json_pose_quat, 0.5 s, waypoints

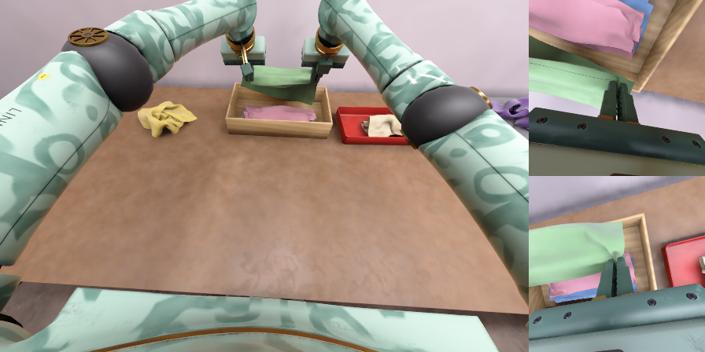R 745 -116 151, 41 1 -91, 0 -100 -1, 3. L 748 87 148, 40 -4 -92, 2 100 -4, 4. Base. Camera 169 5 480, 54 3 -84, 6 -100 0
{"right": {"position": [0.745, -0.116, 0.151], "rotation": [0.007, -0.977, 0.001, -0.211], "gripper": 0.003}, "left": {"position": [0.748, 0.087, 0.148], "rotation": [0.205, 0.005, 0.979, -0.021], "gripper": 0.004}, "base": [0.000, 0.000, 0.000]}

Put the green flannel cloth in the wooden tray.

{"right": {"position": [0.708, -0.118, 0.096], "rotation": [0.004, -0.988, 0.006, -0.152], "gripper": 0.004}, "left": {"position": [0.711, 0.089, 0.094], "rotation": [0.148, 0.004, 0.989, -0.016]}}
